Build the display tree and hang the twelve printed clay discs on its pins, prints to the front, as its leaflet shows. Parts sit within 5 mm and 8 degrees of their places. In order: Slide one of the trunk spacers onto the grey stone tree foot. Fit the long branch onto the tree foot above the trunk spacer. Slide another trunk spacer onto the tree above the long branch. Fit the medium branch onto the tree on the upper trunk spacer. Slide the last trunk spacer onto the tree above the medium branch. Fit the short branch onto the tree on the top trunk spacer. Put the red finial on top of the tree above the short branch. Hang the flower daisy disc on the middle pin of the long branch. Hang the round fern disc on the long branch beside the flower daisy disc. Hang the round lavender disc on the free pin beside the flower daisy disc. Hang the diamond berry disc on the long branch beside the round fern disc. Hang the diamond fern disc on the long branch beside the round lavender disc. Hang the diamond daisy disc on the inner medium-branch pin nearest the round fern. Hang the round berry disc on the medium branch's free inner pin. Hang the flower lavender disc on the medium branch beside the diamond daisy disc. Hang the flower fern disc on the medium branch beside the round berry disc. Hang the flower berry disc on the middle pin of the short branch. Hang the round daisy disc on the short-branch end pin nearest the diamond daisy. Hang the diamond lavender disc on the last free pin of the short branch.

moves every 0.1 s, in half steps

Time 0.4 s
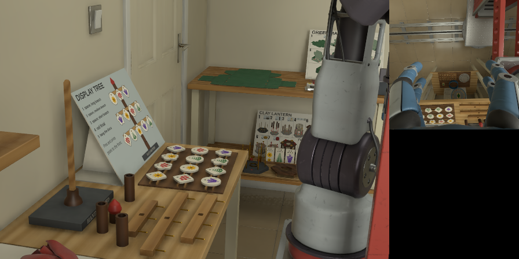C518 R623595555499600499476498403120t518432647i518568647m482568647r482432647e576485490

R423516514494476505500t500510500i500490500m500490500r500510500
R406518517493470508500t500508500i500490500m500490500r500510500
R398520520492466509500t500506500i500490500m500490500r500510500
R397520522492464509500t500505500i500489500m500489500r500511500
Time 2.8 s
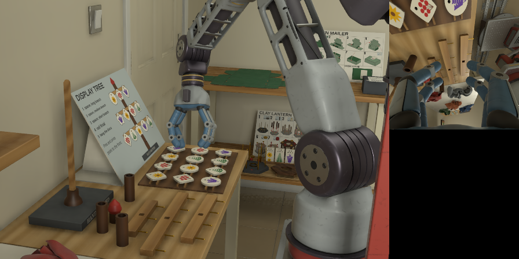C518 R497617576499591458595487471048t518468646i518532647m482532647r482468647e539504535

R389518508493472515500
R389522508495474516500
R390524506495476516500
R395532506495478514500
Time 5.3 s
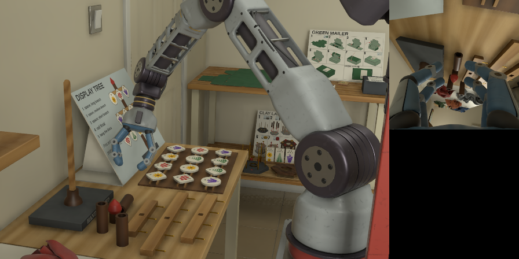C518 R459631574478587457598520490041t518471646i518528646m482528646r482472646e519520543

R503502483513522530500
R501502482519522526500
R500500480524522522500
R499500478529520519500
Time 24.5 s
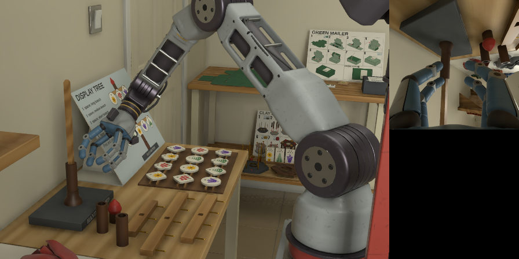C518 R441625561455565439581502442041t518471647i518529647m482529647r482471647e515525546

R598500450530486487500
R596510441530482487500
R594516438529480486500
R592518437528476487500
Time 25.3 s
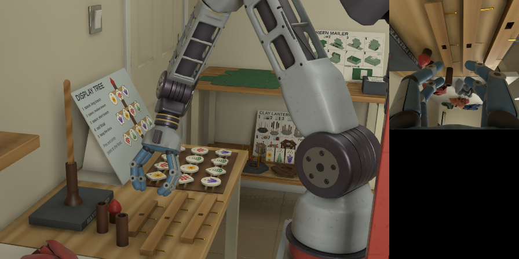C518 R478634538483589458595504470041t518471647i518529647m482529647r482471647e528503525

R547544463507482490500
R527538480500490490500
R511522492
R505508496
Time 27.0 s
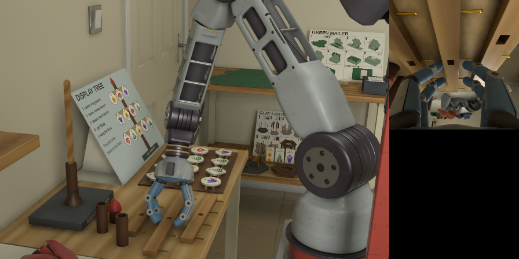C518 R487651533489590458597500476035t518472647i518523647m482525646r482476646e522509530

R504508499i500494500m500495500r500504500
Ri500495500m500495500r500504500
Rm500495500r500504500
Rt500501500i500499500m500499500r500501500
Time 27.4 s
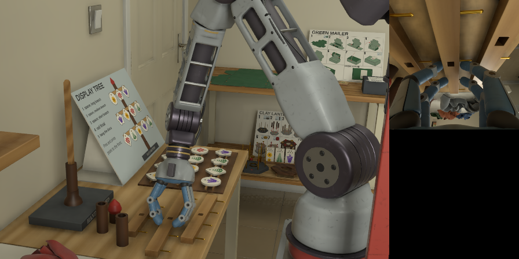C518 R488652532490590458597500475031t518472647i518519647m482519646r482480646e522509531

Rt500508498i500490496m500491497r500509497
Rt500518494i500477489m500479490r500522490
R500500500t500524490i500468483m500470484r500530484
Rm500478488r500522488
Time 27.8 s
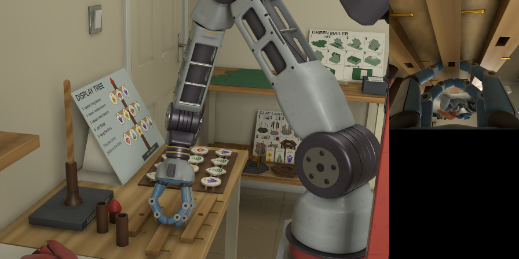C518 R488652532490590458597500476024t518476646i518516645m482505640r482494640e522509531

Rt500525490i500467483m500481490r500519491
R500490500t500525490i500466482m500481490r500519490
R500472500t500526489i500465481m500480489r500520489
R496450501501500502500m500479488
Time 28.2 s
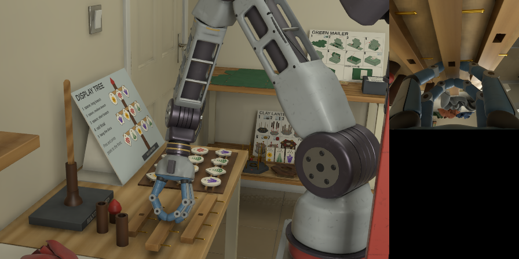C518 R487648532489590458597500475023t518477645i518516645m482505641r482495641e523508529

R488432501505498506500r500521488
R474418502504498509500i500464480
R458408504
R446404505498500504500t500525490i500465481m500480488r500520488
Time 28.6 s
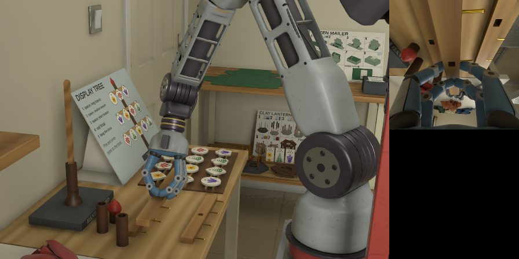C518 R481631533486590460597505476023t518477645i518516645m482505641r482495641e530500520

R442402506497498502500
R440402507496498501500
R439404508496498498500i500466482m500481489r500519489
R440404510
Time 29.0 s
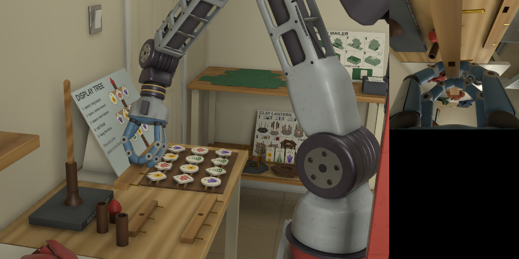C518 R469612534486589457597504477023t518477646i518516645m482505641r482495641e533496514

R440402510498498497500
R440402510499498496500
R440404510500500493500t500524491i500467483r500518490
R441404511502500493500
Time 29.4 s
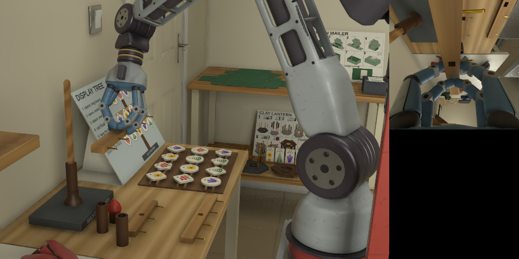C518 R457592537490590457598500478023t518477646i518516646m482505641r482495641e532496511

R440404512502500493500t500523491m500482490
R438404514502500493500i500468484m500483491r500517491
R435408516505502494500t500522491i500469484m500484491r500516491
R434412519508504494500t500521492i500470485r500515492
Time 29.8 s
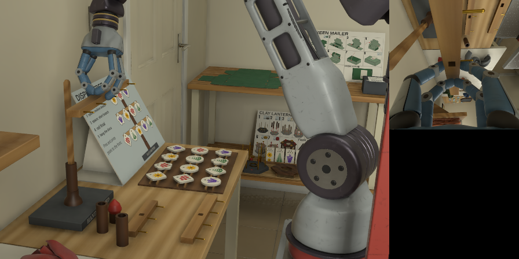C518 R444573540494592461597496477024t518477646i518516646m482505641r482495641e526499512

R433418520509504498500m500485492
R441432518508502501500
R457450512508500507500t500520492
R473470507505500506500r500514492
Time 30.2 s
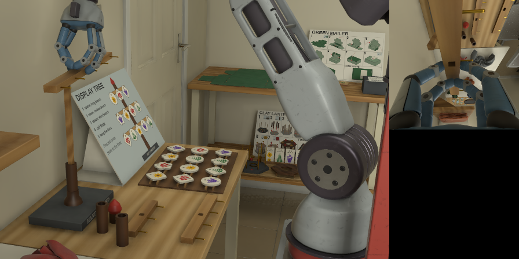C518 R434560543493594466597499476024t518477646i518516646m482505641r482495641e519503514

hold
hold
hold
hold
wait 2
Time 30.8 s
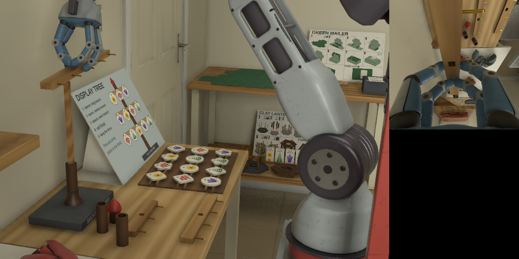C518 R433560543492594466597500476024t518477646i518516646m482505641r482494641e518504514

hold
R486500511
R471502519498500501500
R462510526496500501500
R463512525494502502500
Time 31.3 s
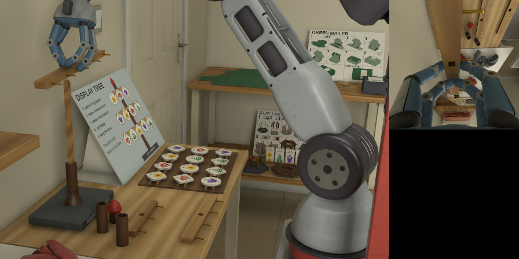C518 R428560546491593465597500476024t518477646i518516646m482505641r482494641e513508518

R471524519494502502500
R486530508494502502500
R497528502
R498526501
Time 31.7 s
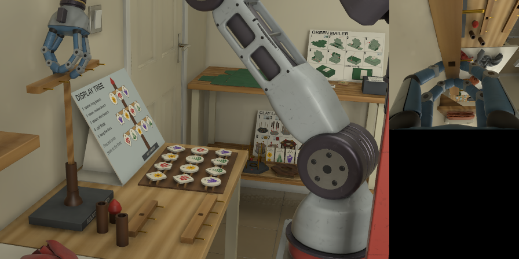C518 R424565549490592462597500475024t518477646i518516646m482505641r482494641e510512521

R500522500
R500526500498500501500
R501534504492500503500
R502544506485500503500
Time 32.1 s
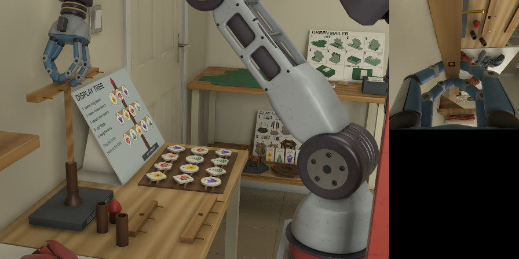C518 R424571548489591460597501475024t518477646i518516646m482505641r482494641e510512521

R503554508474500505500
R503562510466500508500
R504564512463500510500
R503564510464500509500
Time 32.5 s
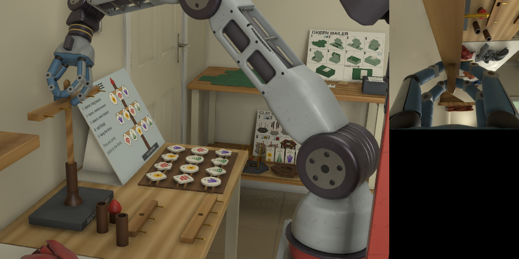C518 R424582549485580441597500475024t518477646i518516646m482505641r482494641e508518529

R503564508473500507500
R502566506485500503500
R502570503494500502500
R500578503
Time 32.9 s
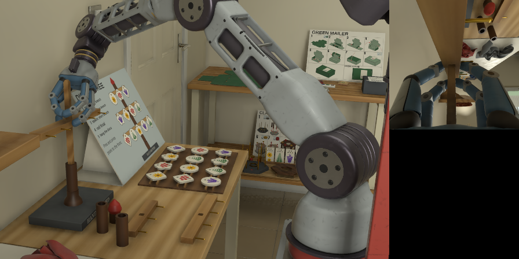C518 R424595550482571432597500475024t518477646i518516646m482505641r482494641e506524535

R500582503
R500582503
R501574502
R501564502
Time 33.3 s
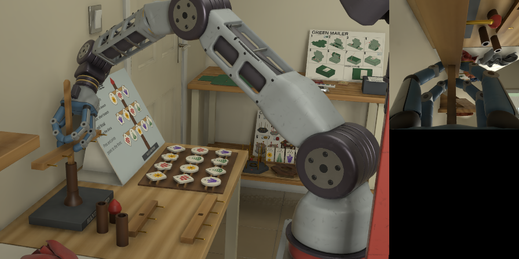C518 R424611550482571431597500475024t518477646i518516646m482505641r482494641e503530537

R501546502
R500532503t500516495i500477490m500488495r500511495
R500516503t500505498i500492497m500496498r500504498
Rt500499500i500500501m500500499r500499500
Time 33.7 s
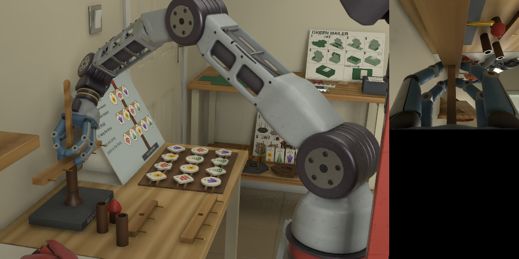C518 R424618550482571431597500475025t518476646i518517646m482505642r482494642e501532538

Ri500501500m500501500
Rt500499500
Ri500500499m500501500r500499500
Rt500497500i500502499m500502500r500498500
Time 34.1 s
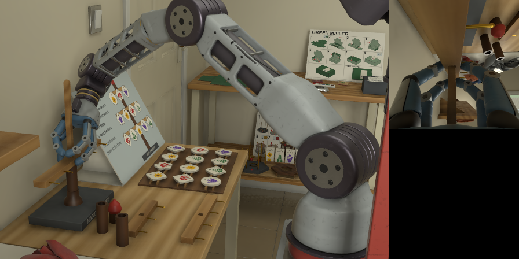C518 R424618550482571432597500475028t518474646i518519646m482507642r482492642e501532539

Rt500494500i500509500m500511502r500489502
Rt500494500i500512500m500517503r500483503
Ri500513500m500517503r500484503
Rt500500501i500512501r500489503
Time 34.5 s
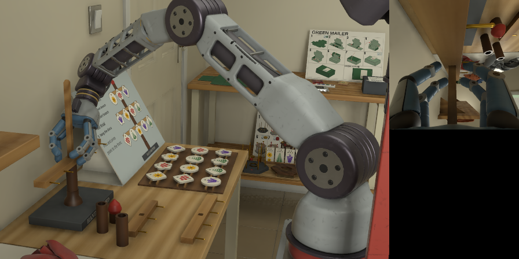C518 R424618550482571432597500475042t518468646i518526645m482522645r482478645e501532538

Rm500506502r500494502
Rt500502500i500506501m500503501
Rt500502500i500502500m500502501r500498500
Ri500499500
Ri500497500m500501500
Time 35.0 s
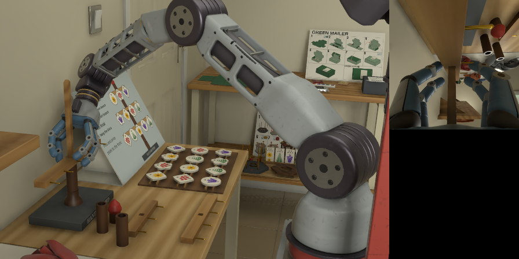C518 R424618550482571432597500475048t518471647i518535647m482528647r482471646e501532539

Ri500496500
Ri500495500
R503492508i500495500
R507480522i500495500
R509468543501502502500t500497500i500499500m500503500r500497500
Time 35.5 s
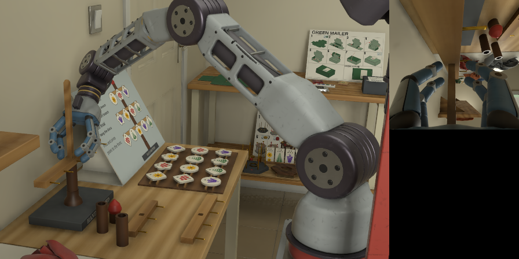C518 R425616553482571432597500475043t518471647i518530647m482529647r482471646e502532539

R514462562505506504500
R528464564511514504500
R549472553512520503500
R570482520512522499500i500501500m500501500
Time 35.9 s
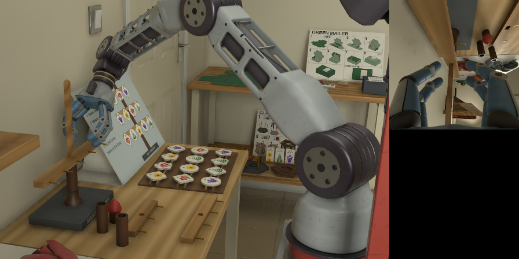C518 R432609564473575439593504465047t518468647i518531647m482531647r482468646e509527541

R585490480511520494500
R585500440511516492500
R573514417512510489500
R553532406513504488500
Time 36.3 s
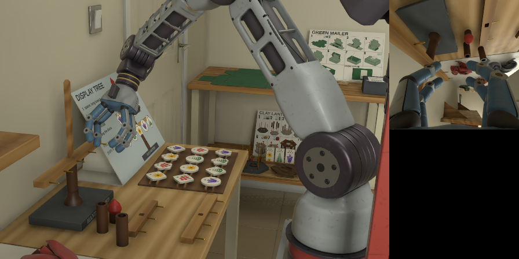C518 R448611552472581448589502455048t518468647i518532647m482532647r482468646e521510531

R534548405514498489500
R516564411516494491500
R499576424515492494500
R491572444512492493500
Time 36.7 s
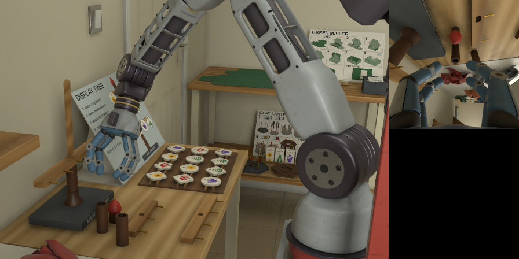C518 R451624536478587456591502459048t518468647i518532647m482532647r482468646e520505521

R489560466506494495500
R493538483502496496500
R495518494
hold
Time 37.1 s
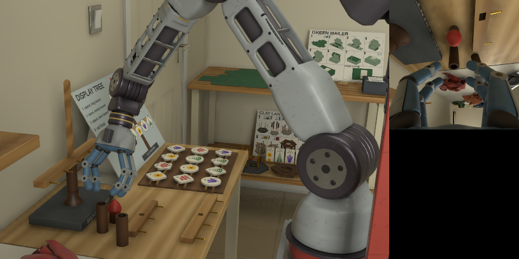C518 R450631532482588457592500461048t518468647i518532647m482532646r482468646e515508521

hold
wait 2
R500514503t500503500i500497500m500497500r500503500
R501530504t500504499i500494499m500495499r500505499
R501544504t500501500i500498500m500499500r500501500
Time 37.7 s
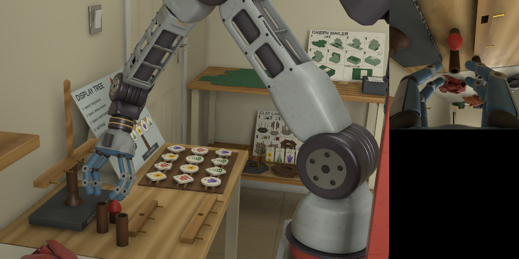C518 R449635533482588457592500461041t518471646i518528646m482529646r482472646e514510522

R501548502t500502500i500497500m500498500r500502500
R501548502t500505499i500493499m500493499r500507499
R501538502t500503500i500497500m500498500r500502500
R500520500t500504500i500496500m500496500r500504500
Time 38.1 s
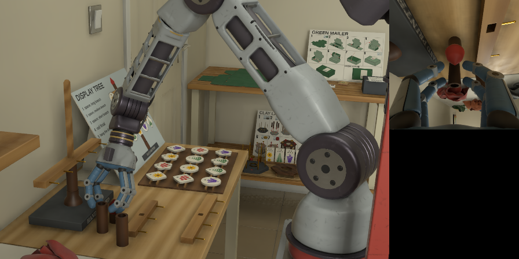C518 R450644533482588457592500461034t518474646i518524646m482525646r482475646e510514525

R500508500t500504501i500496501m500497501r500503501
Rt500504500
Rt500505500i500495500m500496500r500504500
Rt500504500m500495500r500505500
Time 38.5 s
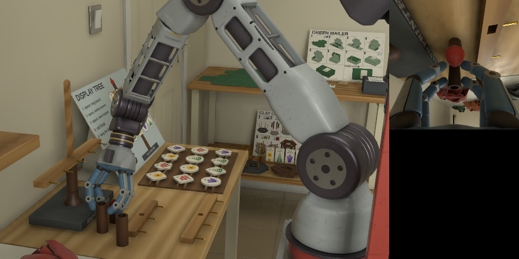C518 R450644533482588457592500461023t518480646i518519647m482522647r482479646e509515525

Rt500503499i500494498m500495499r500505499
Rt500501500i500499500m500499500r500501500
Rt500502499i500497499m500497499r500503499
Rt500505499i500493498m500491498r500508498
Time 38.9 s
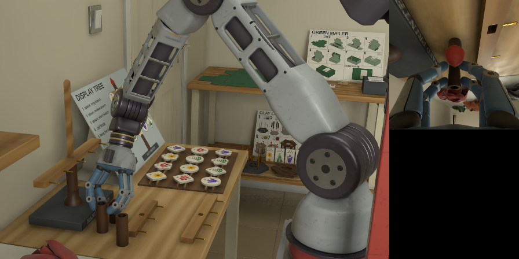C518 R450644533482588457592500461017t518483646i518516646m482520647r482480646e509515525

Rm500491497r500509497
hold
Rt500496501i500507502m500499500r500501500
hold
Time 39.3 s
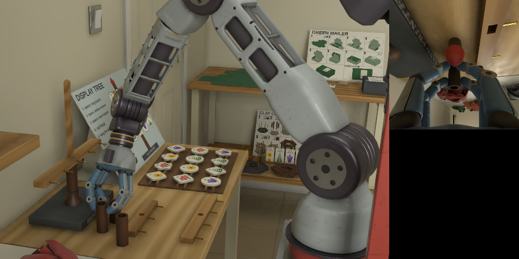C518 R450644533482588457592500461013t518484646i518513645m482520647r482480647e509515525

Rt500498501i500503502m500499500
R500498500t500504499i500494499m500494498r500506498
Rt500506498i500490497m500491497r500509497
hold
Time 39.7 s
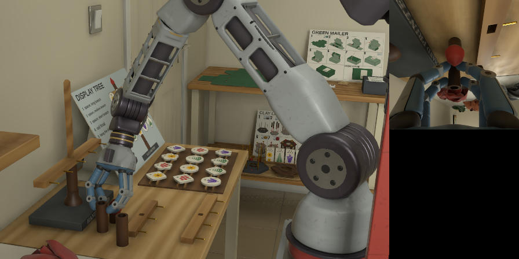C518 R450644533482588457592500461006t518487645i518509645m482519646r482481646e509515525

hold
Rt500501500
hold
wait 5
R500490500
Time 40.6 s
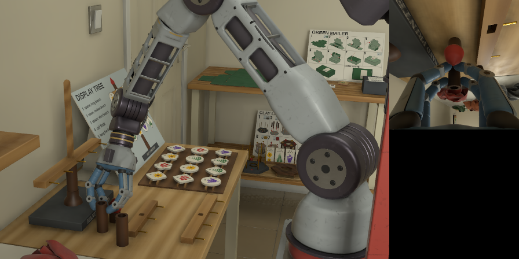C518 R450644533482588457592500461002t518489644i518507644m482519646r482481646e509515525

R500472500501500502500
R500448500
R499424498501500504500
R498404494498498507500
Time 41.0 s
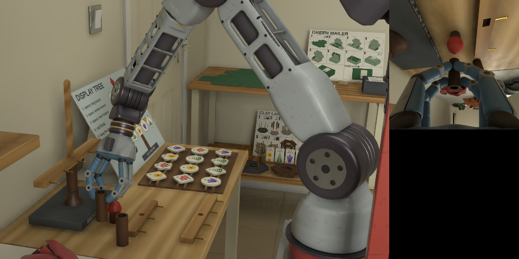C518 R449634533480588457592502461002t518489644i518507644m482519646r482481646e514509522

R498392491494498505500
R494390489491496502500
R490390487491494502500
R487390490490492500500
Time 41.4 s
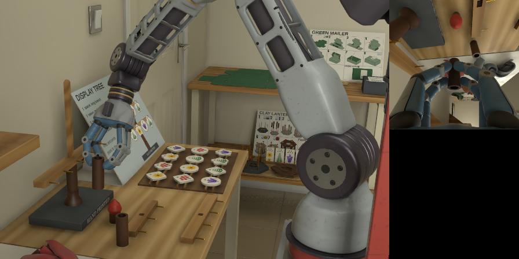C518 R448612531479586453593503463002t518489644i518507644m482519646r482481646e523502516

R484390495492492499500
R480390503492492499500
R478390511494494499500
R477394522496494498500
